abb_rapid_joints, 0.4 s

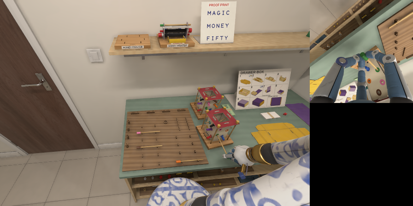R joints 85 23 29 135 34 21 -121, 324 -250 889, 39 10 -92, 78 49 38, 6, tips 0 -5 146, 18 10 145, -6 4 146. Torso joints 534. Base. Head -2 43. Camera 22 149 1563, 73 -2 -68, -3 -100 0
MoveAbsJ [85.3,23.0,29.5,134.7,33.9,20.9,-120.8], vmax, fine, tool0;
g_MoveTo 5.6;
Set_thumb [0.0,-5.0,146.3];
Set_index [17.8,9.9,145.4];
Set_middle [-5.6,4.2,145.9];
Set_torso [533.6];
Set_base [0.0,0.0,0.0];
Set_head [-1.6,43.2];

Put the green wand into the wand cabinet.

MoveAbsJ [81.8,23.4,28.1,133.2,32.7,20.9,-117.5], vmax, fine, tool0;
g_MoveTo 0.0;
Set_thumb [0.0,8.1,139.2];
Set_index [3.3,2.2,138.5];
Set_middle [9.2,-5.5,135.8];
Set_head [-1.7,43.1];
